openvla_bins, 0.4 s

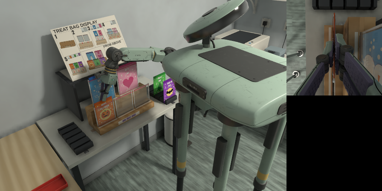R -217 14 1247, -27 92 27, -64 -38 67, 1. Base. Camera 862, -6 -85 -53

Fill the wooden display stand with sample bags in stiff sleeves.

128 133 131 128 128 128 0 128 128 128
